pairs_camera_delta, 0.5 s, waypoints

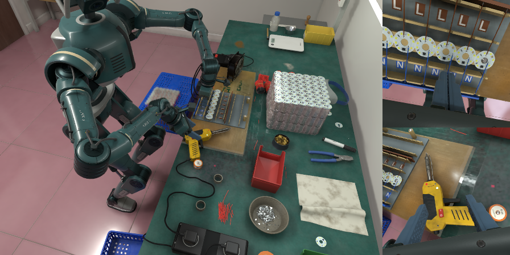R 15 14 1033, 59 39 71, 31 70 -64, 62. L 65 -114 1232, -6 67 74, -27 70 -66, 0. Base. Camera 868, 1 -68 -73

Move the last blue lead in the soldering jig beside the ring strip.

R: position x=+0 y=+0 z=+0 rotation rx=+0.0 ry=+0.1 rz=+0.0 | L: position x=-5 y=-2 z=+4 rotation rx=+0.3 ry=-0.5 rz=+0.4 grip=+2
